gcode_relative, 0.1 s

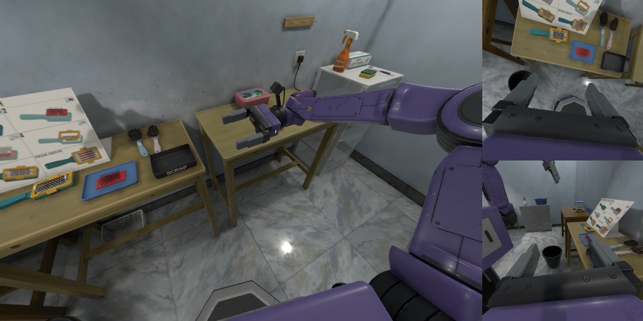R 494 -72 247, -19 98 -7, 97 20 15, 94. L 349 496 408, 43 6 -90, 29 -95 7, 94. Base. Head -12 46. Camera 129 -17 510, 68 -15 -72, -21 -98 0

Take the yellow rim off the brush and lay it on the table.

M100 (base) 0.0 0.0 0.1
